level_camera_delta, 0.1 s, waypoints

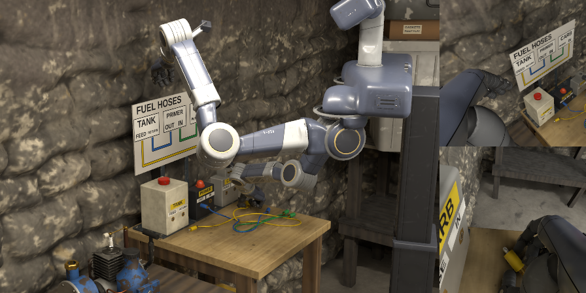R 103 909 2294, -26 90 34, 81 1 58, 13, tips 18 27 106, 17 67 107, 6 44 74, -9 40 66, -21 39 60. L -110 324 1725, 25 89 38, 58 17 -79, 96, tips 15 12 123, 21 -106 124, 4 -106 125, -13 -107 122, -28 -104 102. Base. Camera 907, 0 28 96, 100 0 0

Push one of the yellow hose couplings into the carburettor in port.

R500499500500511501499t499500499m500500500r500500500l500500500 L500500500 B501500500
